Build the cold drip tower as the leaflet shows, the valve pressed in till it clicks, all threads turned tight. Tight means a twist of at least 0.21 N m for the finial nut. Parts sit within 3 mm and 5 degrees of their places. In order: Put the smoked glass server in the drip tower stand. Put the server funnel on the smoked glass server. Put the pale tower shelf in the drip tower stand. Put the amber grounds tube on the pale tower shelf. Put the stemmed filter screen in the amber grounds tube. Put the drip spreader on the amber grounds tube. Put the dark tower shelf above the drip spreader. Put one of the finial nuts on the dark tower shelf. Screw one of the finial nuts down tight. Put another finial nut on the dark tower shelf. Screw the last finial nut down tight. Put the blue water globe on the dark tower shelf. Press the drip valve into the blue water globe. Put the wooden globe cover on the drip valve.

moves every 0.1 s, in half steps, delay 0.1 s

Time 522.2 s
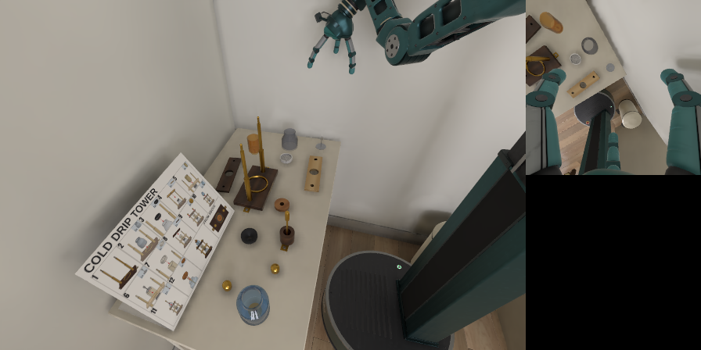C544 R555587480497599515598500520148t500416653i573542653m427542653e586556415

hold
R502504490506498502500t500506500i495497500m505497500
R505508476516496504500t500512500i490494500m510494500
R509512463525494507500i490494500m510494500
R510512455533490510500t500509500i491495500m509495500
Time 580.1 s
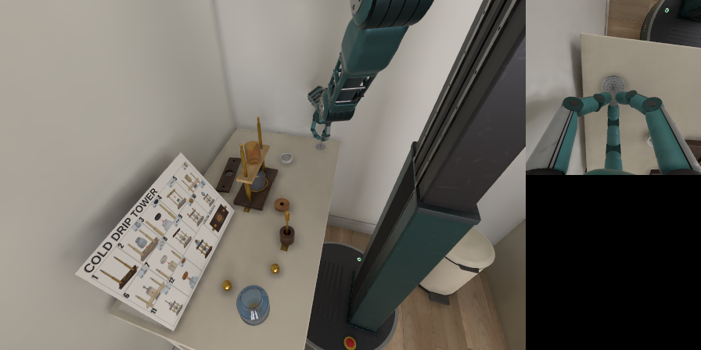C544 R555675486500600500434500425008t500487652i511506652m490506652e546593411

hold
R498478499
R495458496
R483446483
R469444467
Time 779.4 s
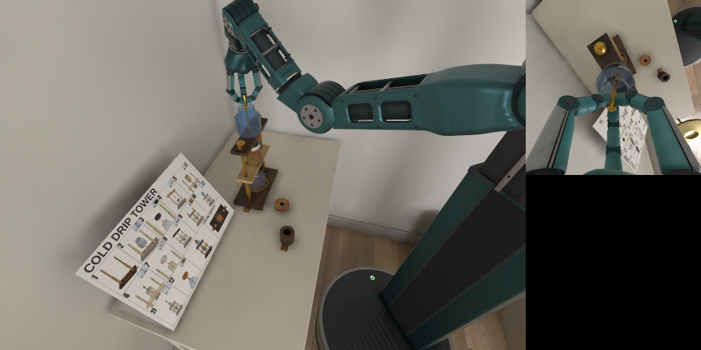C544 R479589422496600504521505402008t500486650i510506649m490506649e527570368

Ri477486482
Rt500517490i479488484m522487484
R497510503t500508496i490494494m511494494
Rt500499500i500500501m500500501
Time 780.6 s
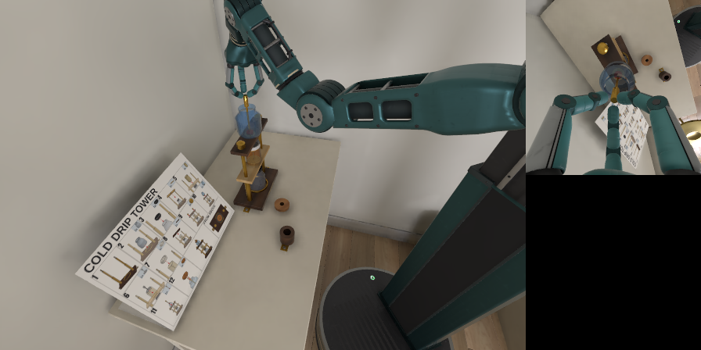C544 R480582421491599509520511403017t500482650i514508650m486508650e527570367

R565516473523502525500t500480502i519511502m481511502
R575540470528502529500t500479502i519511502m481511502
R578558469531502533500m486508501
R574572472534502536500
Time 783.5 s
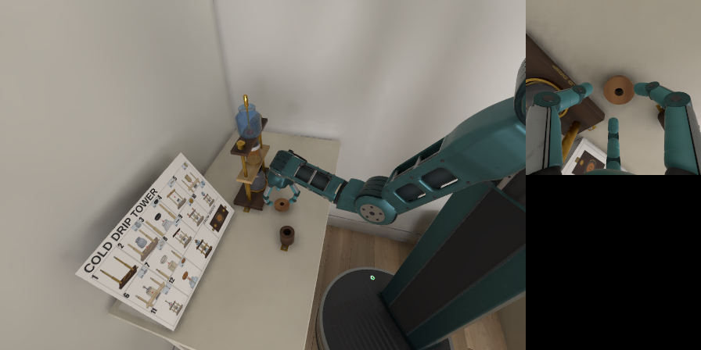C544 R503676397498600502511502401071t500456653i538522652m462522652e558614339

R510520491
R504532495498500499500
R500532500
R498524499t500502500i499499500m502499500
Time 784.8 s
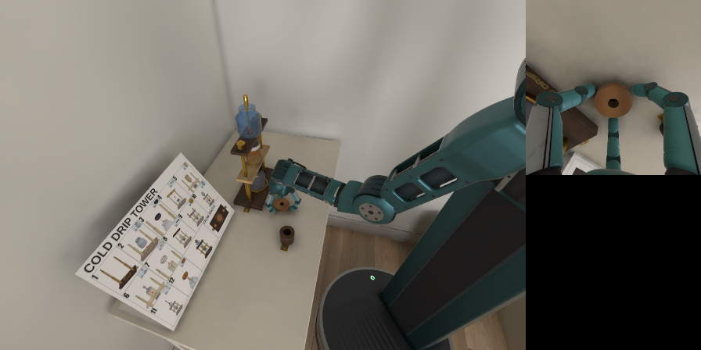C544 R504685396500600500510500400061t500462653i534520652m466519652e558614339

Rt500506500i496498500m504498500
Rt500506500i496498500m504498500
Rt500502500i499499500m501499500
Rt500505498i493496498m507496498
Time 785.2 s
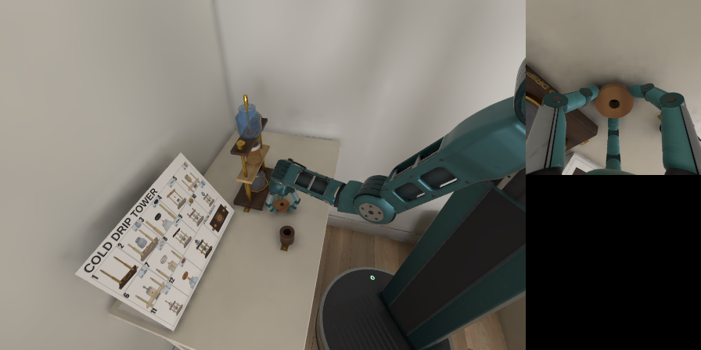C544 R504685396500600500510500400054t500466653i532518653m469518653e558614339

Rt500509496i488493496m512493496
Rt500512496i485492495m515491495
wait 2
R500478500503500503500
R500456500506500507500
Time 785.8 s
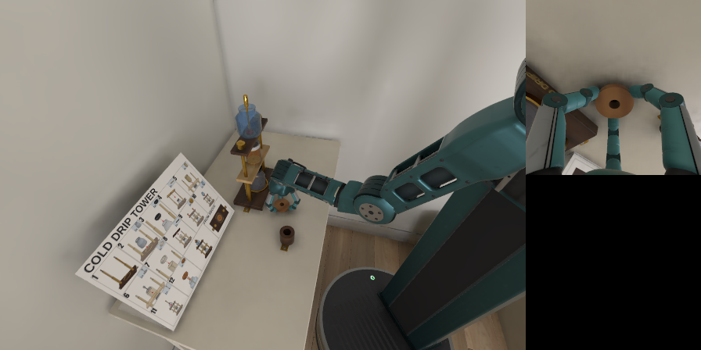C544 R504685395500600500510500400052t500468652i531518652m470517652e559614339

R501440498512498513500
R501430498518498520500
R502416501526496527500
R499404504533496533500
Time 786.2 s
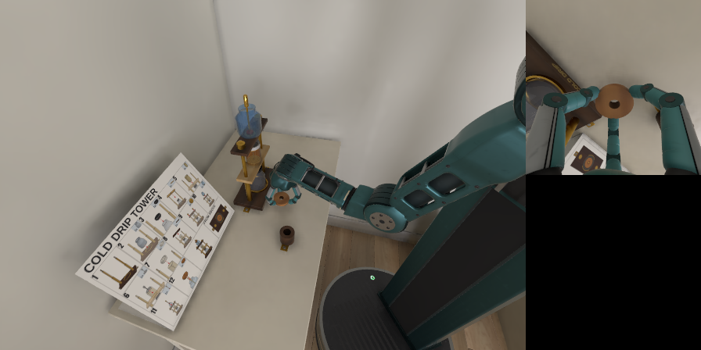C544 R504671396488599510510512401052t500468652i531518652m470517652e567619332

R498398506536496537500
R497398509537494537500
R494396511537494533500
R491396512535496532500
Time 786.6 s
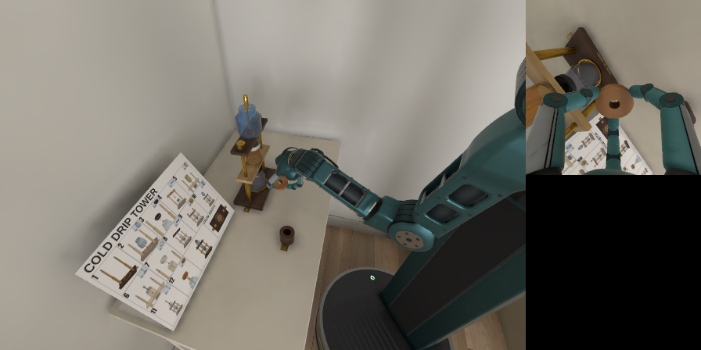C544 R503650398463587534508539408052t500468652i531518652m470517652e578622324

R490396511531496526500
R488396510525494520500
R488394509517496511500
R488394509509496503500
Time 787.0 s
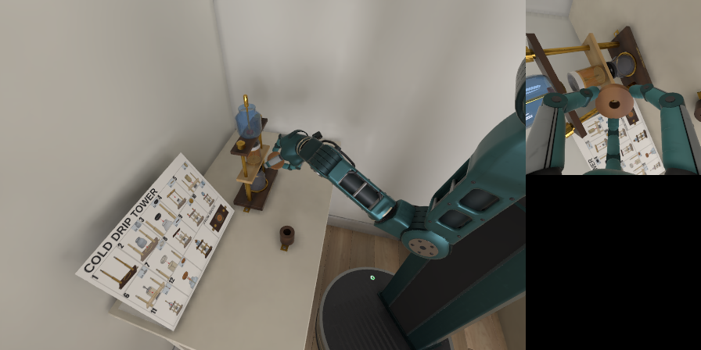C544 R500627400449571548502558418052t500468652i531518652m470517652e579622323

R486392508500496494500
R485392507491496484500
R479392511483496477500
R474394518477494470500
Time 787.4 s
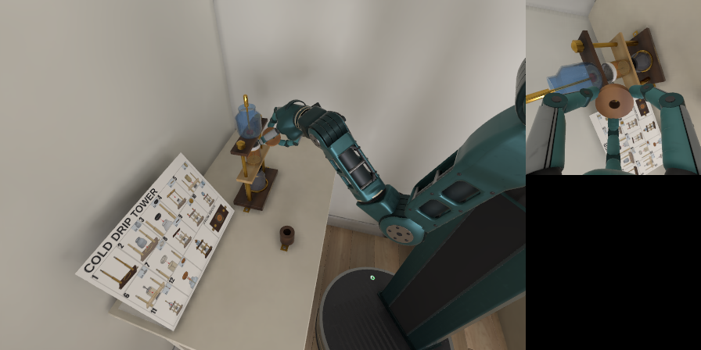C544 R498604402452575546508556417052t500468652i531518652m470517652e561616336

R469400527472494466500
R463404536467496462500
R457414548465496462500
R454426556466496464500
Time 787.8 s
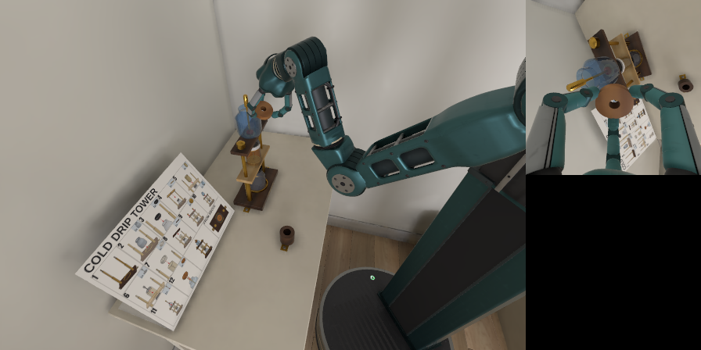C544 R491584408472592526523533408052t500468652i531518652m470517652e535590358

R455446558471498468500t500510497i486493495m515493495
R456464556475498474500
R462488550482498480500i486493495m515493495
R471508538486498486500i486493496m515493495
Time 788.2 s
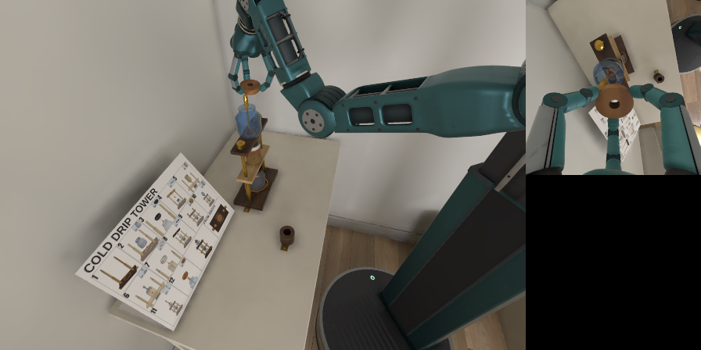C544 R482575419494600505530507405052t500468652i531518652m470517652e526564370

R484524522492500493500i486493496m515493495
R490528509497500497500i486493496m515493495
R497522503i486493496m515493495
Ri486493495m515493495
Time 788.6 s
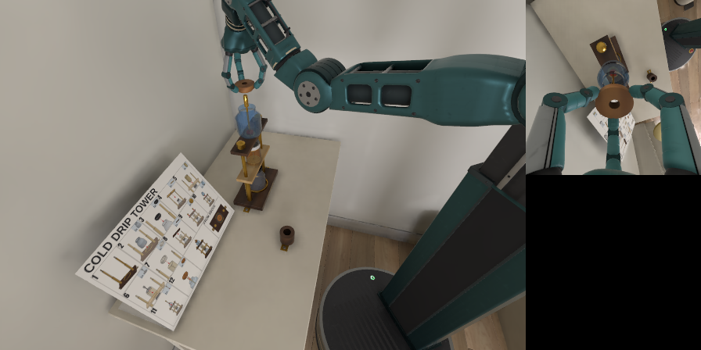C544 R479579423500600499531499405052t500468652i531518652m470517652e525560371

Ri485493495m515493495
Ri485493495m515493495
Ri486493496m515493495
R498504499i486493496m515493495
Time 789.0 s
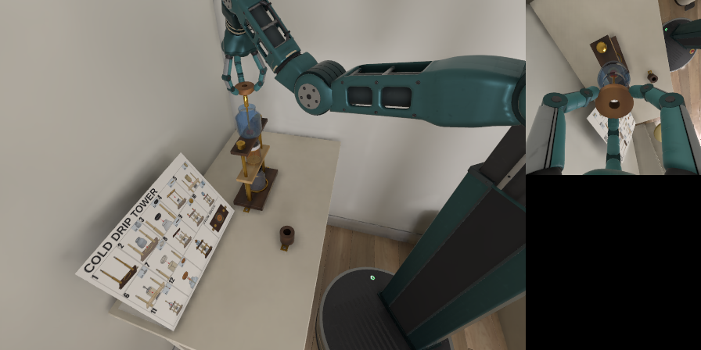C544 R479579423500600499531500405052t500468652i531518652m470517652e525560371

R499510497i486493496m515493495
R499512497i485493495m515493495
R498510499i485493495m515493495
R500510500i485494495m515493495
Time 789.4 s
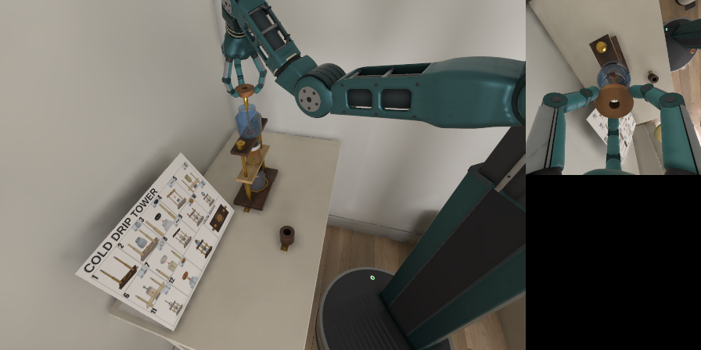C544 R479582423500600500531500405052t500468652i531518652m470517652e525562371

R501512498498500499500i485494495m515493495
R501510498i485494496m515493495
R500510500i485494496m515493495
R500510500i485494496m515493495
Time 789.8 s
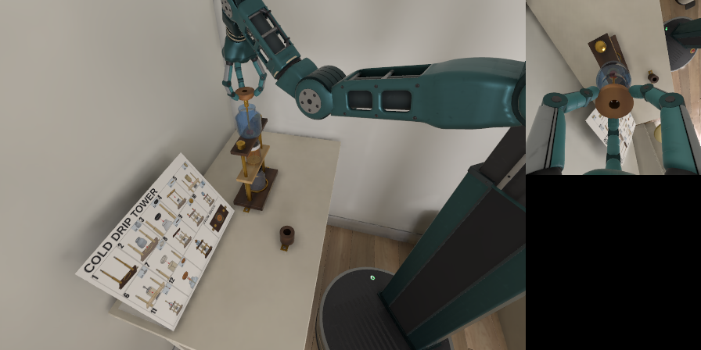C544 R479584423500600499531499405052t500468652i531518652m470517652e526563371

R500510500i485494495m515493495
R500510500i485494495m515494495
R500510500i485494495m515494495
R500510500i485494495m515494495
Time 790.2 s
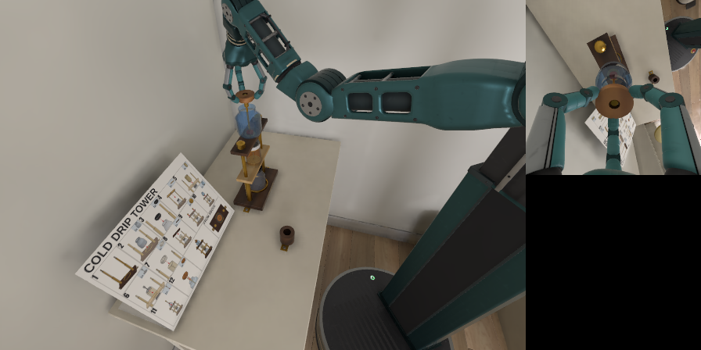C544 R479586423500600499531499405052t500468652i531518652m470517652e526565370

R501510498i485494495m515494495
R501510498i485494495m515494495
R500512500i485494495m515494495
R500512500i485494495m515494495
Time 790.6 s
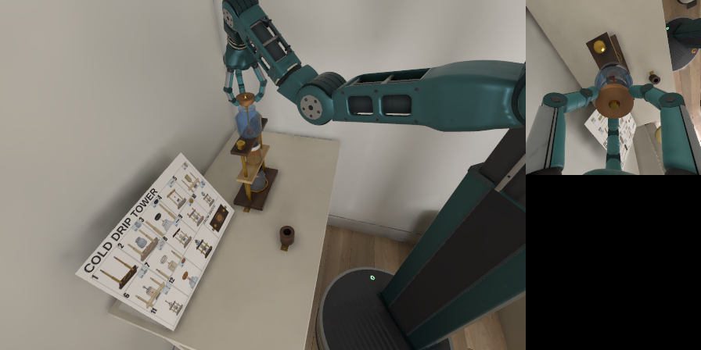C544 R479589422500600499531499405052t500468652i531518652m470517652e527566370

R501510498i485494495m515494495
R500508500i485494495m515494495
R500510500i485494495m515494495
R500512500i485494495m515494495
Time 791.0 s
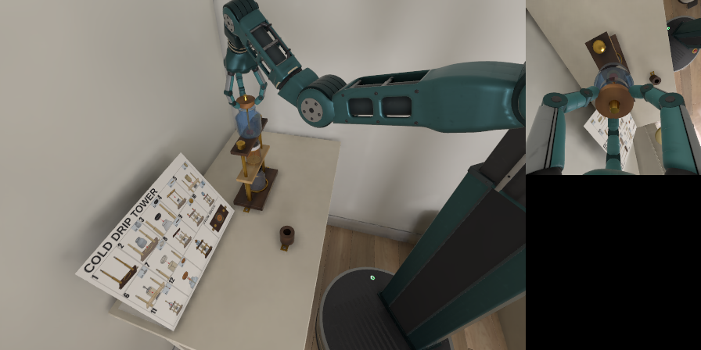C544 R479591422500600499531499405052t500468652i531518652m470517652e527567369

R500512500i485494495m515494495
R501510498i485494495m515494495
R501510498i485494495m515494495
R500510500i485494495m515494495
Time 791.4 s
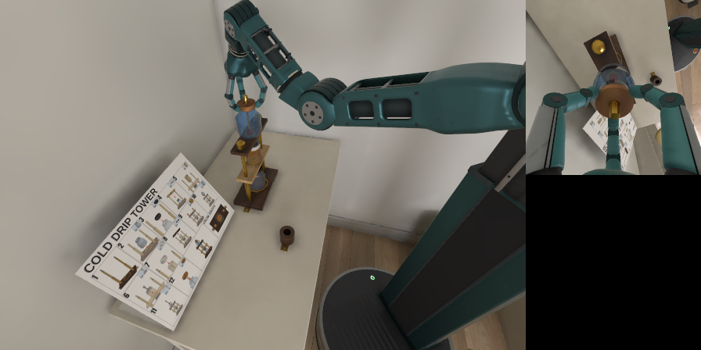C544 R479593422500600499531499405052t500468652i531518652m470517652e527569369

R500510500i485494495m515494495
R500508500i485494495m515494495
Ri485494495m515494495
Ri485494496m515494495
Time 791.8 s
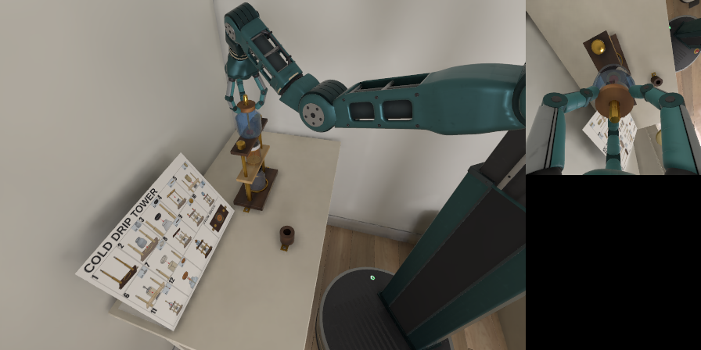C544 R479594422500600499531499405052t500467653i531518652m470518652e528570369

Ri485494496m515494495
Ri485494496m515494495
Rt500506499i492497498m509497498
R500506500t500501500i499500500m501500500
Rt500499500i501500500m499500500
Rt500498500i501501500m499501500
R500496500t500498500i501501500m499501500
R501478498t500497500i502501500m498501500
R501460498t500491500i507504500m493504500
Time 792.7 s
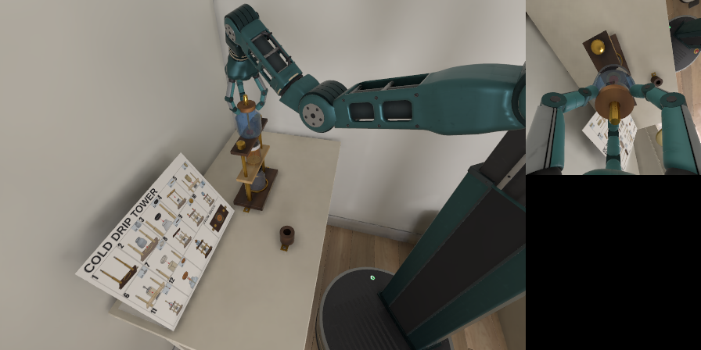C544 R479594422500600499531499405057t500465653i533519652m468519652e527569369

R501448498t500490500i507504500m493504500
R499440491504500506500t500496500i503502500m498501500
R498438476513502516500t500495500i505503500m496503500
R498448454523502525500t500491500i508505500m492505500
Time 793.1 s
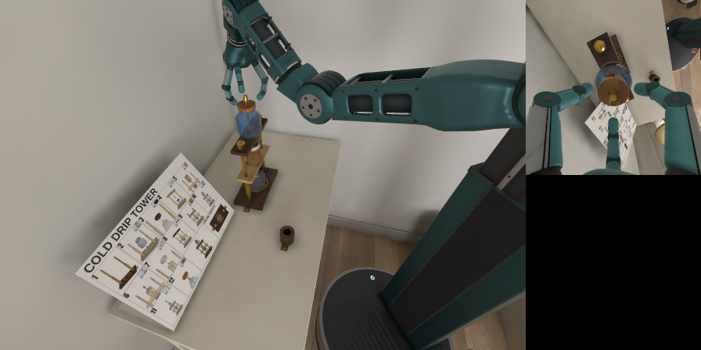C544 R479583421497600501530502405071t500457653i538522652m462522652e526567369

R496470435528502534500t500490500
R496488424530502541500
R496498418530502545500
R497502416529498549500
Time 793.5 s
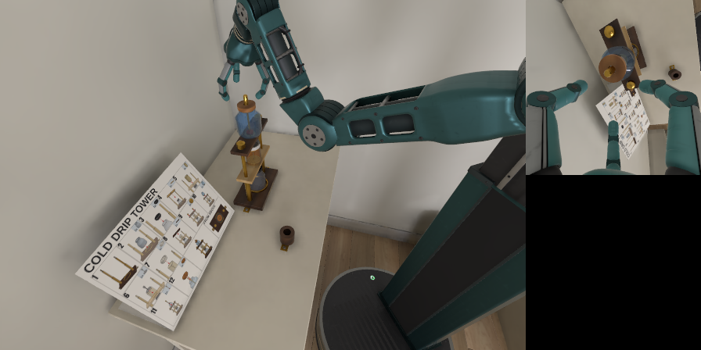C544 R477577408471593522525529408089t500447653i546526652m455526652e529586356

R494506412526496550500
R492508412523494549500
R489508413518492543500
R488508421515490535500
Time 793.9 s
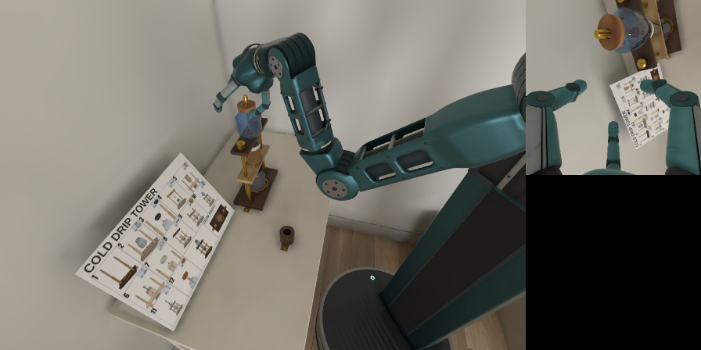C544 R475577390441572536512553416090t500447653i546527652m454526652e541605339

R489506436510492525500
R488504453505494517500
R483498470503496510500
R483496483
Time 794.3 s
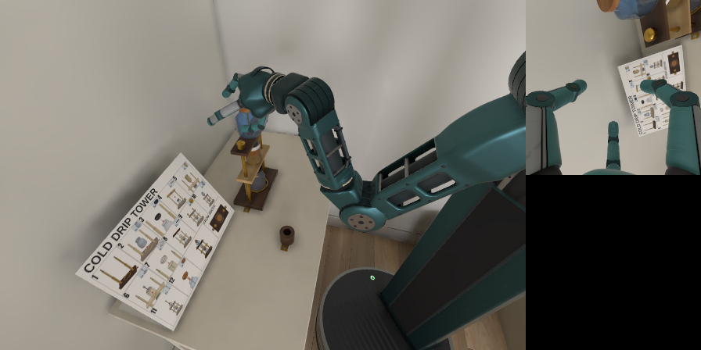C544 R472577378428558537507560420090t500447653i546527652m454526652e547611331

hold
hold
R500500500
hold
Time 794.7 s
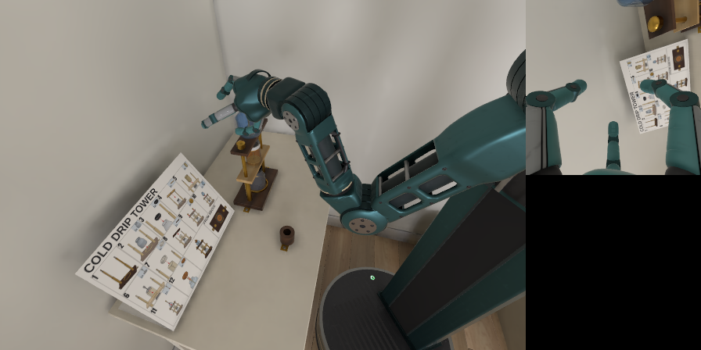C544 R470577376427557537507560421090t500447653i546527652m454526652e546611330

hold
hold
hold
hold
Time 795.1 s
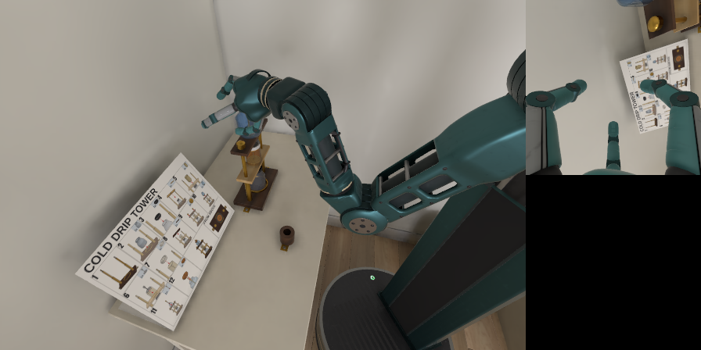C544 R470577376427557537507560421090t500447653i546527652m454526652e546611330

hold
hold
hold
hold
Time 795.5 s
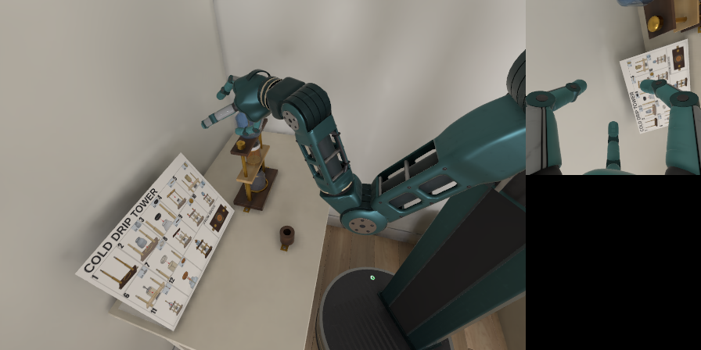C544 R470577376427557537507560421090t500447653i546527652m454526652e546611330

done
